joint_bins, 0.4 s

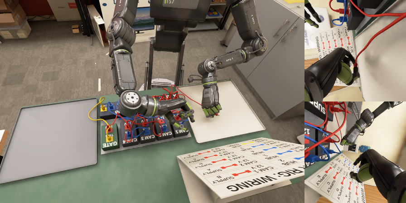R joints 66 6 -54 28 125 -76 -158, 626 36 169, 48 73 -48, -77 62 15, 13, tips 15 27 124, 15 67 125, 6 43 74, -10 41 66, -22 39 59. L joints 35 36 -68 107 -12 -78 23, 507 207 49, 37 65 -66, -87 50 0, 1, tips 18 -35 106, 19 -58 109, 7 -45 63, -10 -43 56, -22 -41 51. Torso joints 430. Base. Camera 856 -102 625, -57 1 -82, -6 100 5

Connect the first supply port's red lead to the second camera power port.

128 128 128 128 128 128 128 35 128 128 128 128 128 128 128 128 128 128 128 128 128 128 128 135 115 157 130 165 99 138 1 128 128 128 128 128 128 128 128 128 128 128 128 128 128 128 128 128 128 128
